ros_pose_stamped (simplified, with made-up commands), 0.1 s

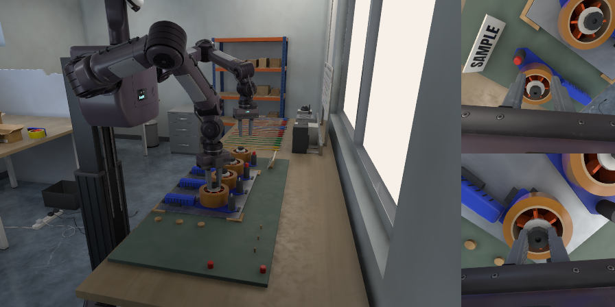R 404 -63 93, 0 0 -100, 71 70 0, 27. L 441 337 177, 0 -1 -100, -88 -48 1, 36. Base. Camera 698 -1018 551, -22 92 -32, 97 23 -1
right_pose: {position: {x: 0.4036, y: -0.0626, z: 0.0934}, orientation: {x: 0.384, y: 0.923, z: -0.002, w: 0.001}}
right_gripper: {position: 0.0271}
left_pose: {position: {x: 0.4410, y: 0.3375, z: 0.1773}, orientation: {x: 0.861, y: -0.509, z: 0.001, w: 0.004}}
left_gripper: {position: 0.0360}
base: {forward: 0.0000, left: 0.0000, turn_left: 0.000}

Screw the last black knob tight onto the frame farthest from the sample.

right_pose: {position: {x: 0.4029, y: -0.0631, z: 0.0937}, orientation: {x: 0.593, y: 0.805, z: 0.000, w: 0.003}}
right_gripper: {position: 0.0192}
left_pose: {position: {x: 0.4409, y: 0.3374, z: 0.1773}, orientation: {x: 0.861, y: -0.509, z: 0.001, w: 0.004}}
